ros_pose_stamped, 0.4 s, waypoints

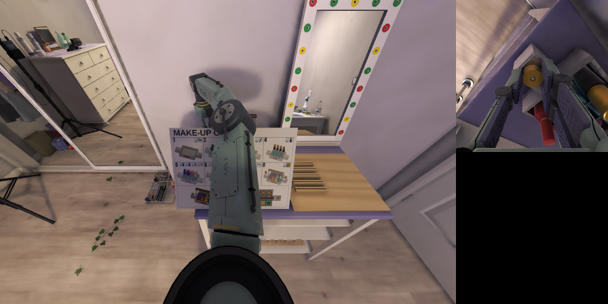R 905 102 71, -2 -10 -99, 68 -73 6, 23. Base. Camera 238 1 554, 72 0 -70, 1 -100 0
pose: {position: {x: 0.9050, y: 0.1024, z: 0.0710}, orientation: {x: 0.929, y: 0.367, z: -0.026, w: 0.044}}
gripper: {position: 0.0234}
base: {forward: 0.0000, left: 0.0000, turn_left: 0.000}

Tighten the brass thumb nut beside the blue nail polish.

pose: {position: {x: 0.9062, y: 0.1019, z: 0.0710}, orientation: {x: 0.854, y: 0.517, z: -0.033, w: 0.047}}
gripper: {position: 0.0386}
